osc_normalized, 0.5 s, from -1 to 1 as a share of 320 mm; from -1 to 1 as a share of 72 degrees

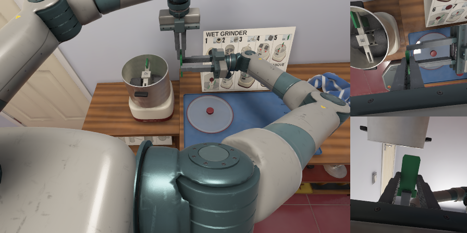R 614 -206 259, 0 100 0, -100 0 0, 40. L 614 -196 305, 0 0 -100, 0 -100 0, 7. Base. Camera 26 -210 767, 55 6 -83, 1 -100 -6

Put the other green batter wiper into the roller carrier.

[0.001, -0.001, -0.001, 0.001, 0.002, 0.006, 0.13, 0.000, 0.000, 0.000, 0.000, 0.000, 0.000, 1.00, 0.000, 0.000, 0.000]
